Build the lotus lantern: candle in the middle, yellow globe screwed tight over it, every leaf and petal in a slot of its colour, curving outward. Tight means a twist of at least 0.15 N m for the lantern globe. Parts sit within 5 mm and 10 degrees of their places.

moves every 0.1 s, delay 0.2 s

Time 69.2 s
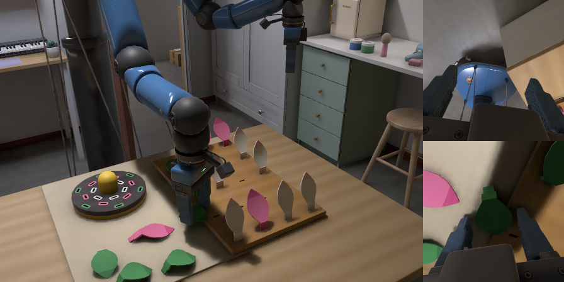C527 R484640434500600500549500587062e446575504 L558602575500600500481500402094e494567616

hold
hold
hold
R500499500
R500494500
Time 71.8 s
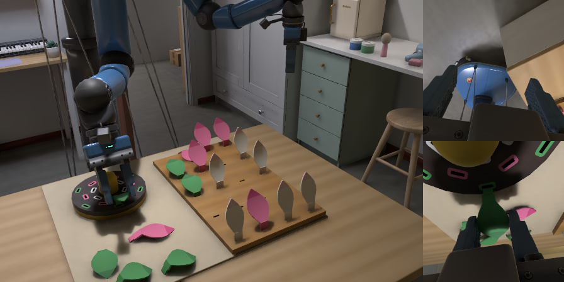C527 R443631436522589460588500548041e426585539 L558602575500600500481500402094e494567616

R500506500
R500505500
R500503500
hold
hold
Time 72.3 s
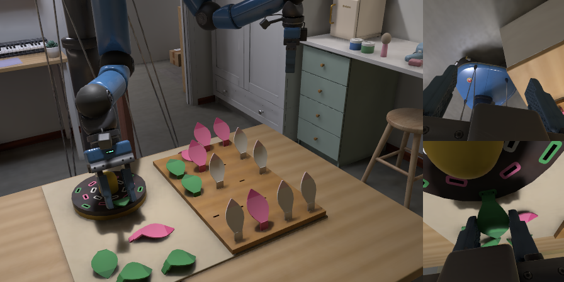C527 R443634436522589460588500548041e426585539 L558602575500600500481500402094e494567616

R500500500500500500515
hold
hold
hold
hold
R499496502
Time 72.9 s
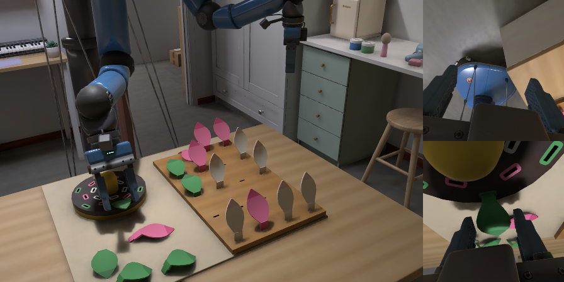C527 R443634436522589460588500548056e426585539 L558602575500600500481500402094e494567616

R497490505500500500506
R495485500501500500500
R494484490504501501500
R496490474510503504500
R498500460516504506500
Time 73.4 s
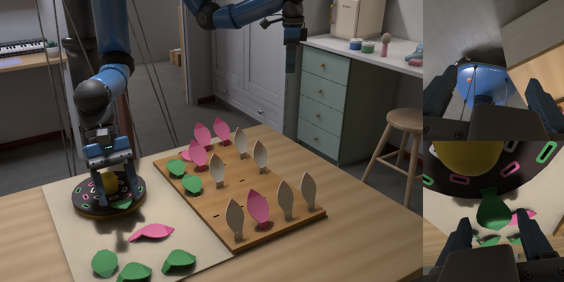C527 R442631436522589460588500548062e426585539 L558602575500600500481500402094e494567616

R500506454518505507500
R501508455518506508500
R500506461516505508500
R498504465513505507500
R497504469509504504500
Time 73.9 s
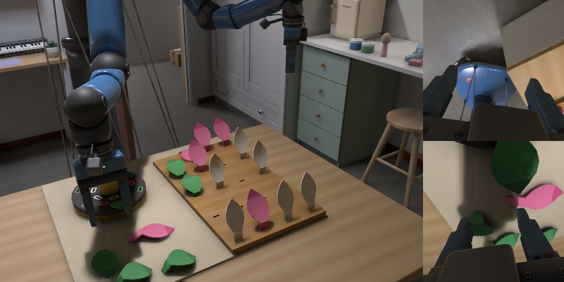C527 R442631416509598485591498541062e429578505 L558602575500600500481500402094e494567616

R497504473505502502500
R497505481
R498507490
R499507497
hold
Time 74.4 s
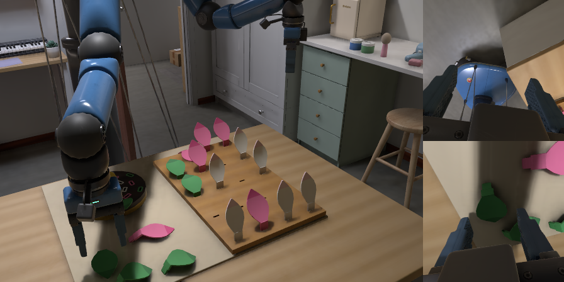C527 R441633400501600500594499535062e433560478 L558602575500600500481500402094e494567616

hold
hold
R500500500
R500504500500501501500
R500508500
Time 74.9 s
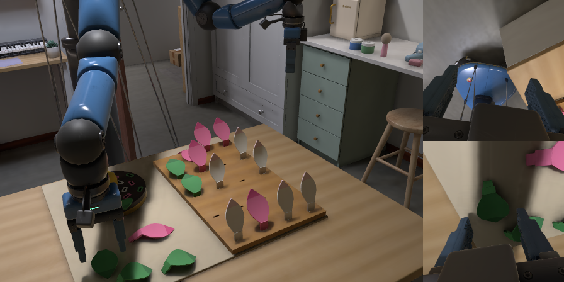C527 R441635399501600499594499535062e433559477 L558602575500600500481500402094e494567616

R500514500
R500518500
R500515500
R500509500500500500475
hold
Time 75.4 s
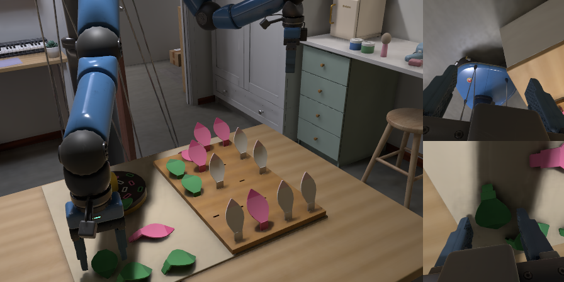C527 R441641399500600500594500534062e433557475 L558602575500600500481500402094e494567616

R500501500
hold
hold
hold
R500499500
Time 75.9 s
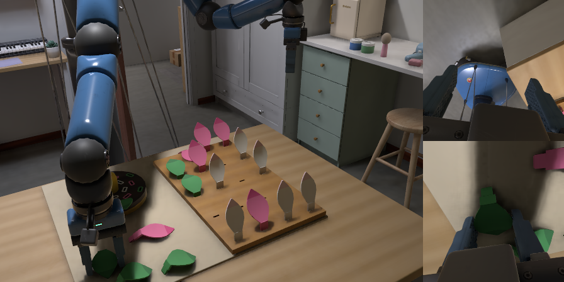C527 R441644399500600500594500534047e433555473 L558602575500600500481500402094e494567616

R500494500
R500488501
R501483504500498500500
R503481510500495499500
R508479520500490496500
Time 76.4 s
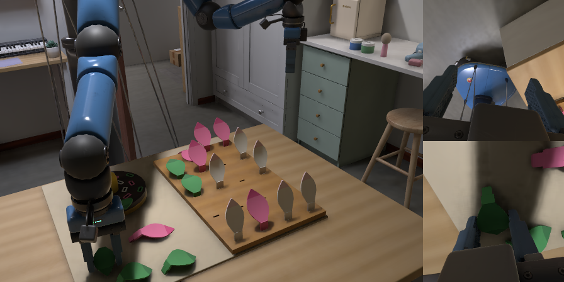C527 R441641399500600500594500534041e433557475 L558602575500600500481500402094e494567616

R511478529500484492500
R513478537498478488500
R514480542496474485500
R514484546494471483500
R514488548492470482500
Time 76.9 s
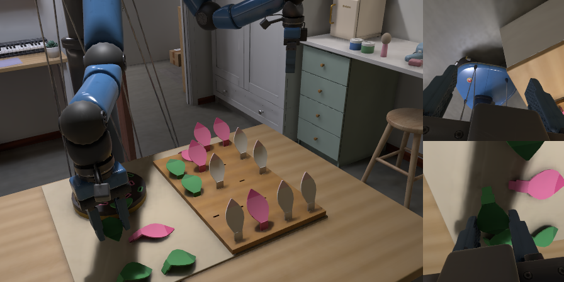C527 R445629411511599499582492556041e431571491 L558602575500600500481500402094e494567616

R515493548490470481500
R516498548488470481500
R517502550486472483500
R517505549486476485500
R515508544489482489500
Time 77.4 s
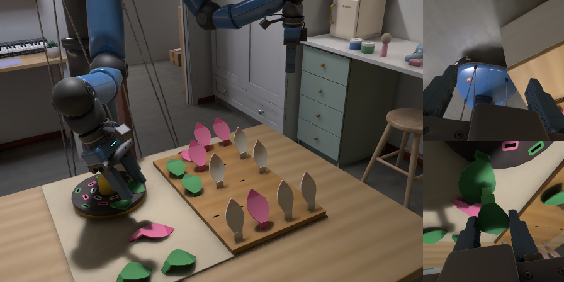C527 R453624437544590498535485592041e426582517 L558602575500600500481500402094e494567616

R512509536491487493500
R504510521495493497500
R496510508499497499500
R495506502500499500500
R498502500
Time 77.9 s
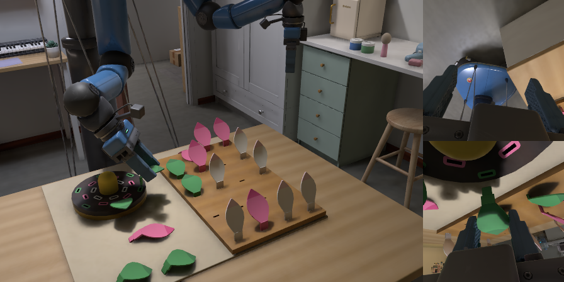C527 R459628458560580498503500600041e426585539 L558602575500600500481500402094e494567616

hold
hold
hold
R500501500500501500500
R500503500499501500500
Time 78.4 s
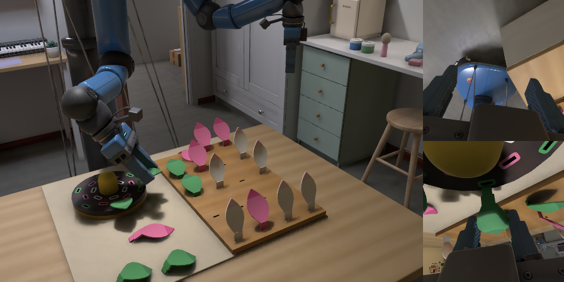C527 R457630459560580499502500600041e426585539 L558602575500600500481500402094e494567616

R500505501499501500500
R500506501
R500505500
R500505500
R500505500
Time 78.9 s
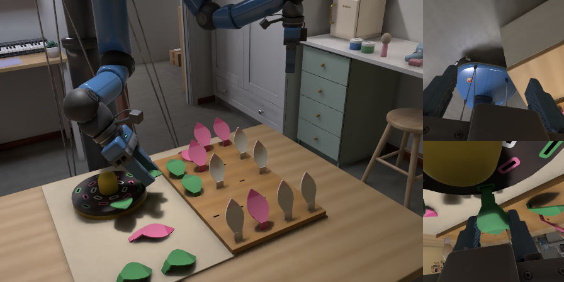C527 R458632459560580497504501600041e426585541 L558602575500600500481500402094e494567616

R500505500
hold
hold
hold
hold
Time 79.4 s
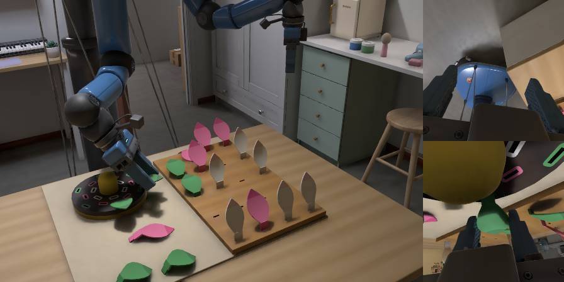C527 R458634459560580497504501600041e426585540 L558602575500600500481500402094e494567616

R500500500500500500515
hold
hold
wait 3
R499498501
R495492501
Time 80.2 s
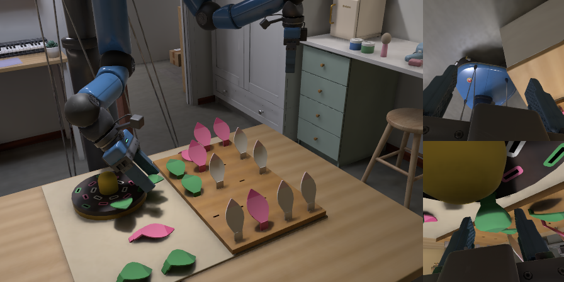C527 R458634459560580497504501600056e426585540 L558602575500600500481500402094e494567616

R492487498500500502506
R496485489498499509500
R502488478496497518500
R509496467494494530500
R511501460492491539500
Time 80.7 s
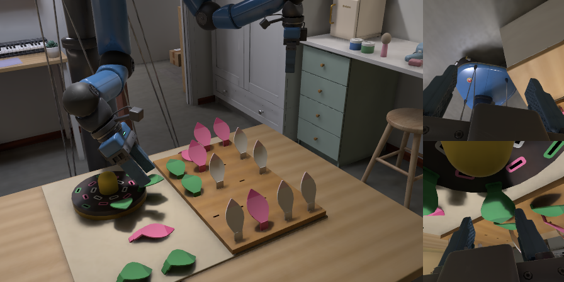C527 R456629456552585496502504600056e426585539 L558602575500600500481500402094e494567616

R508502457492490543500
R506501459494490543500
R511501465497490541500
R516503472498490537500
R515507480499492529500
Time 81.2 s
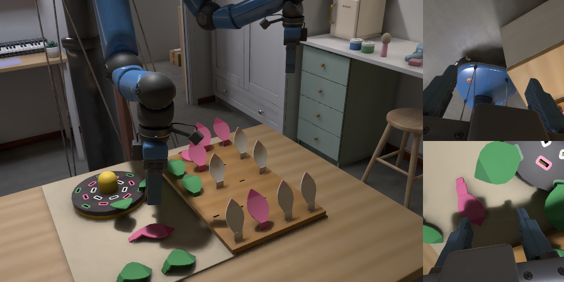C527 R462629434483597486478511597062e436582517 L558602575500600500481500402094e494567616

R510512486500495521500
R501513491500498513500
R494511495500499506500
R494507499500499502500
hold
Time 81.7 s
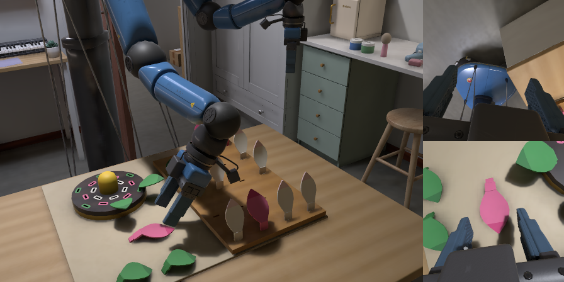C527 R467634425445581480466500594062e453572502 L558602575500600500481500402094e494567616

hold
hold
R498503499
R495507498
R492512497500500499500
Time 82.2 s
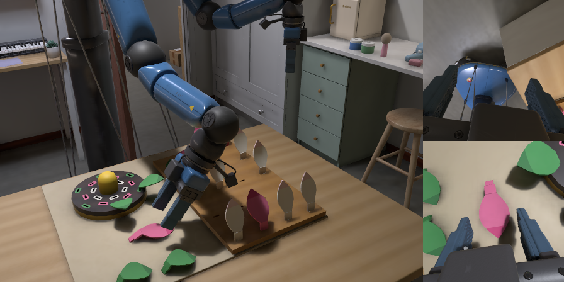C527 R466636425445581480465500594062e454572501 L558602575500600500481500402094e494567616

R490515497
R491513498
R494508498500500500475
R497503499
hold
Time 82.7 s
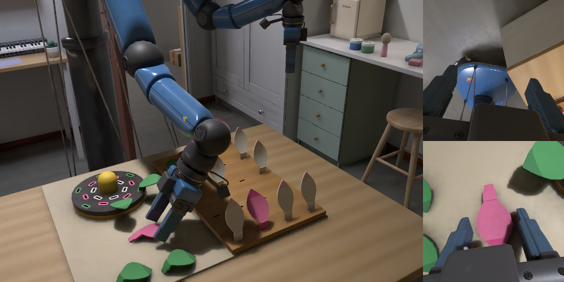C527 R462642424445581480465500594062e452572500 L558602575500600500481500402094e494567616

hold
hold
hold
R500499500
R500494500
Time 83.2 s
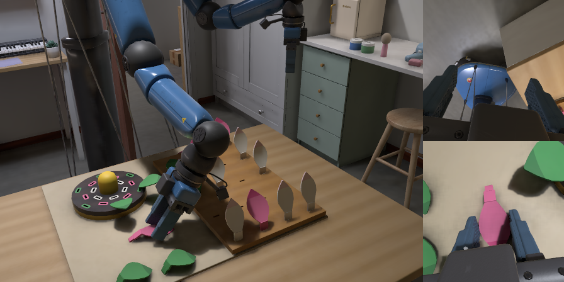C527 R461643424445581480465500594041e452572500 L558602575500600500481500402094e494567616

R499487500
R498478500499500499500
R497470501499500497500
R492468505496505489500
R487470509493511480500
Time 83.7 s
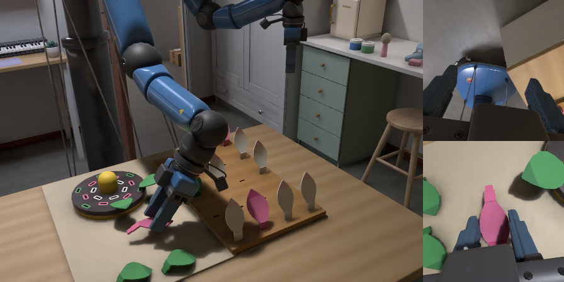C527 R461636423446582479465501594040e451573502 L558602575500600500481500402094e494567616

R485474515492517472500
R487476521492521468500
R492479527493523466500
R496483530496524465500
R495493532499524465500
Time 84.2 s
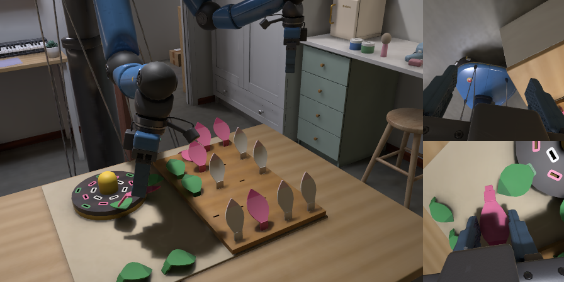C527 R455620431483596478498522597040e437581515 L558602575500600500481500402094e494567616

R492503532502523466500
R488511527503520471500
R486516520504515478500
R488516513503508487500
R491513507501503495500
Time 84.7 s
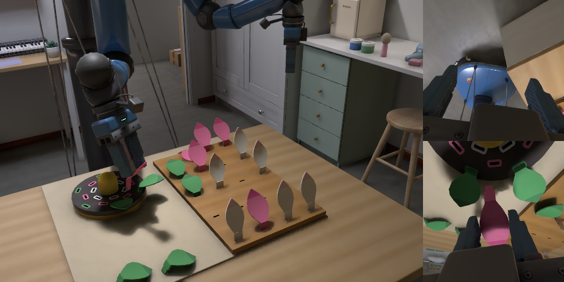C527 R449620447532592477547506588040e426585536 L558602575500600500481500402094e494567616

R495507503
R498502501
hold
hold
R500501500
R500503500501500501500
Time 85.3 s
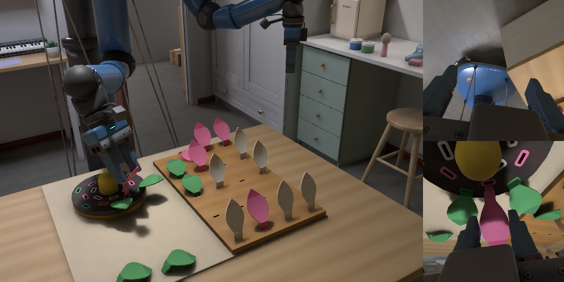C527 R446625450538590477552500586040e426585542 L558602575500600500481500402094e494567616

R499504501
R499505500
R500505500
R500505500
R500505501
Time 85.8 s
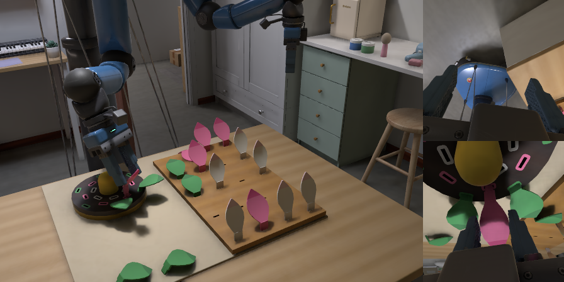C527 R446627450537590478552500586040e426585542 L558602575500600500481500402094e494567616

R500505501
R500504500
hold
hold
R499500500500500500516
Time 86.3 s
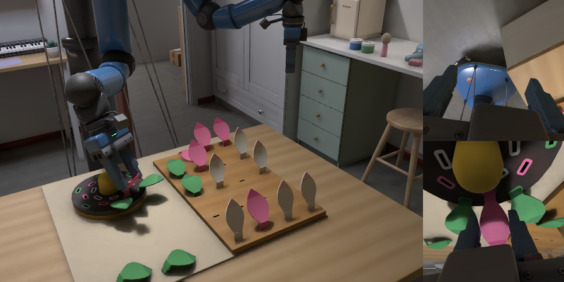C527 R446629450537590478552500586040e426585542 L558602575500600500481500402094e494567616

hold
hold
hold
hold
R498495501
R496488503500500500462
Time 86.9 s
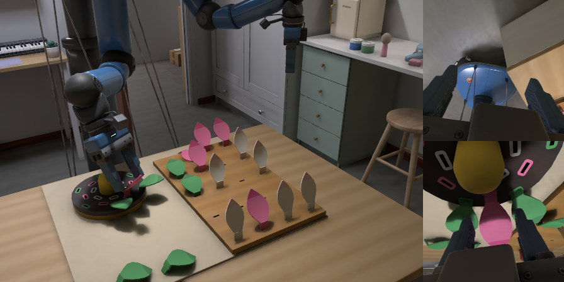C527 R446629450537590478552500586056e426585542 L558602575500600500481500402094e494567616

R500482501497495502500
R507478497494487504500
R517480491491477507500
R526484486488468511500
R529488484486463513500
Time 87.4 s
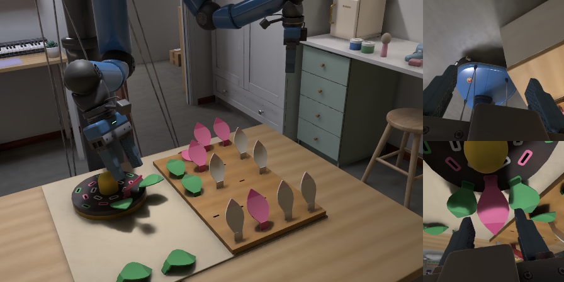C527 R447621449537590477539508592054e426585542 L558602575500600500481500402094e494567616

R528491484485461513500
R526493485486460513500
R525495485486459514500
R523496485487459514500
R522497486487460514500
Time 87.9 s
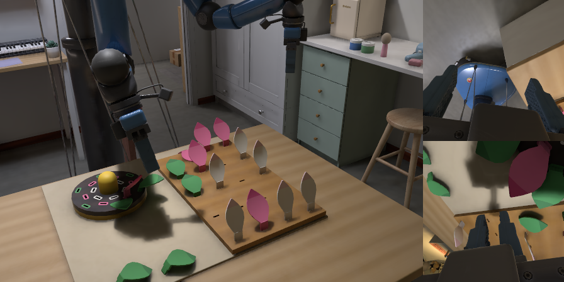C527 R463616441531592477465534587018e428585531 L558602575500600500481500402094e494567616

R522498486488459514500
R521499486489459514500
R520500486489459513500
R520500486489458513500
R520499485490458514500
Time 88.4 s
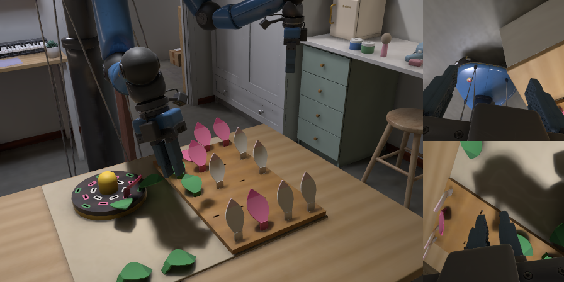C527 R475615434525594476409531526018e433583520 L558602575500600500481500402094e494567616

R520498485490458514500
R520499485491458514500
R520499485491458514500
R520498484492458514500
R521497484493458514500
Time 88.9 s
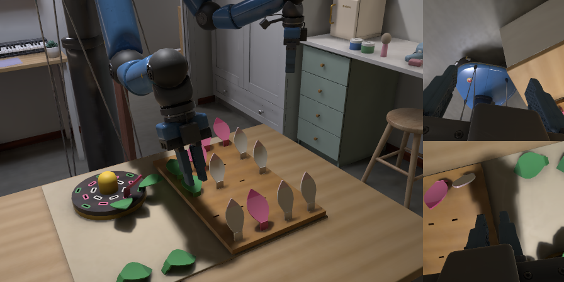C527 R487615426519595476415504447018e440579511 L558602575500600500481500402094e494567616

R521497483493458514500
R523497482493458513500
R524497480493458512500
R526496480494458511500
R526496480494462510500
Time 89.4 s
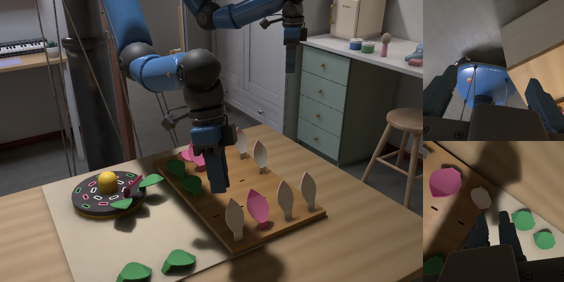C527 R499614416514596475482478404018e450572500 L558602575500600500481500402094e494567616

R525496481495468509500
R519498485497476506500
R513499489498485504500
R507499494498492502500
R503499498
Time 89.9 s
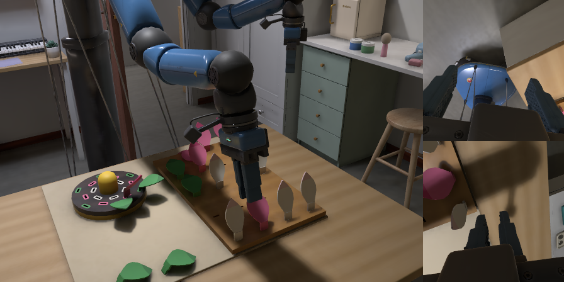C527 R512613407514596476542472414018e460561489 L558602575500600500481500402094e494567616

hold
hold
hold
B502504500
B508515500
B515528500
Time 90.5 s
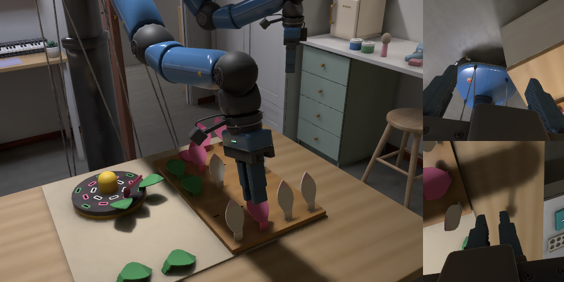C527 R513612406514596475546471416018e461559487 L558602575500600500481500402094e494567616

R503497504 B520539500
B524547501
B527552501
B527552501
B525548500
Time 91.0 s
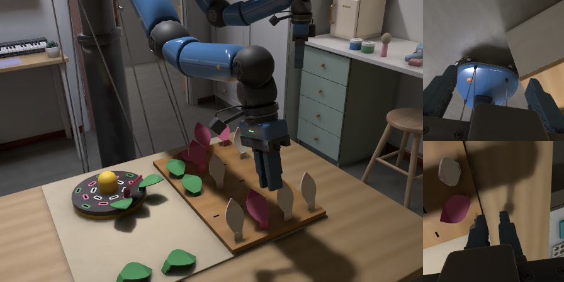C527 R525613420514596475546471416018e473559502 L569602589500600500481500402094e505567631

B521541500
B516531500
B510520500
B504508500
hold
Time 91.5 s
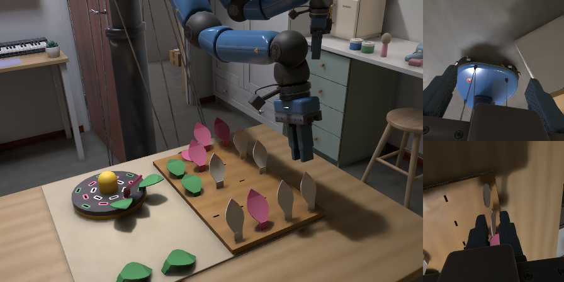C527 R543612443513596474547471416018e490559524 L588602612500600500481500402094e522567653

hold
hold
hold
hold
hold
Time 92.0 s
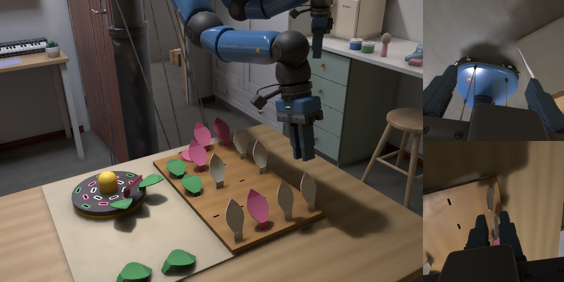C527 R543613443514596475546471416018e491559525 L588602612500600500481500402094e524567654

hold
hold
hold
R499505500
R499510502500500499500
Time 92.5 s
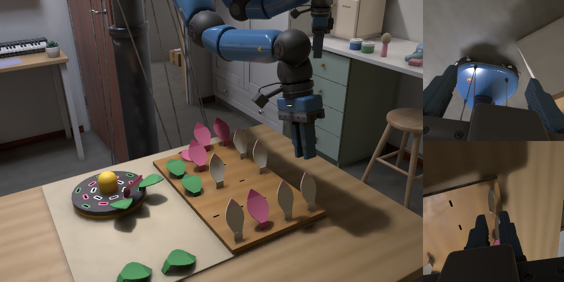C527 R544612444514596475547471416018e492559525 L589602614500600500481500402094e524567655

R500511501
R500509499
R500506499
hold
hold
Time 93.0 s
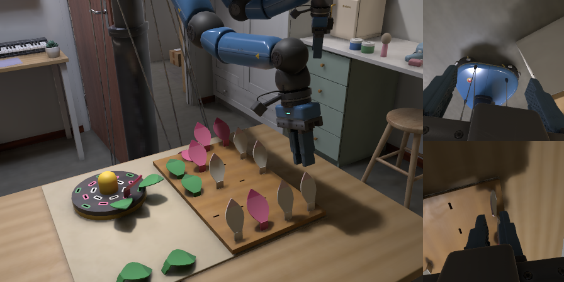C527 R544617444515596475546471416018e491560525 L589602613500600500481500402094e524567654

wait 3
R500499501
hold
hold
R501502500
R501506499
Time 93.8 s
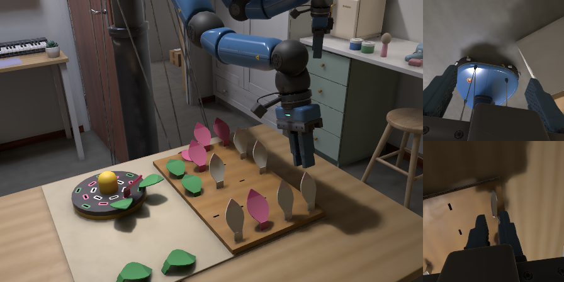C527 R544617444515596475546471416018e491560526 L588602613500600500481500402094e524567654

R502511497
R502515495
R502517495
R502516496499499500500
R502511497
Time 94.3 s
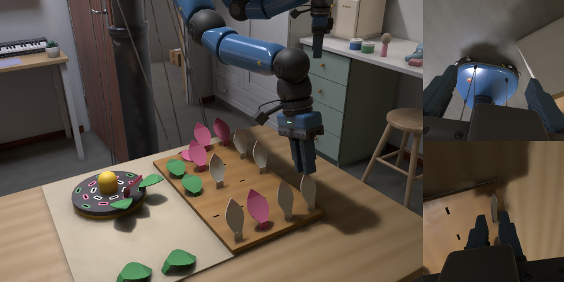C527 R545622443515596475546471416018e492558524 L588602613500600500481500402094e524567654

R501508499500500500495
R501503499
hold
hold
hold
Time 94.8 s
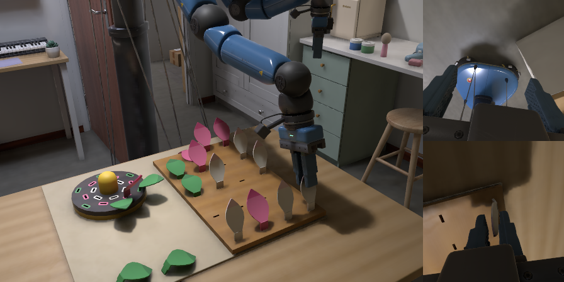C527 R546628441515596475547471417018e494554521 L588602613500600500481500402094e524567654

R499500500500500500496
hold
R500500501500500500497
hold
R500499500
